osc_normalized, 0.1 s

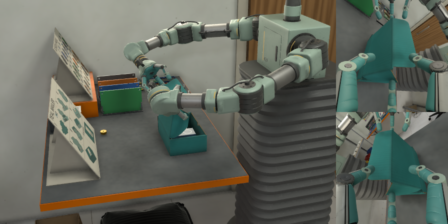R 530 -116 211, -38 81 -45, 40 -29 -87, 86, tips 0 -51 146, 44 25 147, -45 26 147. L 531 89 211, -39 -80 -45, -40 -29 87, 86, tips 0 51 147, 44 -25 147, -45 -25 147. Base. Camera 901 1633 887, -20 -89 -40, -97 23 -3

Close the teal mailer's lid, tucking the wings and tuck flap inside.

[-0.002, 0.011, 0.002, 0.000, 0.000, 0.000, -0.21, 0.000, 0.000, 0.000, 0.000, 0.000, 0.000, 0.000, 0.000, 0.000, -0.003, -0.010, 0.005, -0.010, -0.006, -0.012, -0.20, 0.000, 0.000, 0.000, 0.000, 0.000, 0.000, 0.000, 0.000, 0.000, 0.000, 0.000, 0.000]
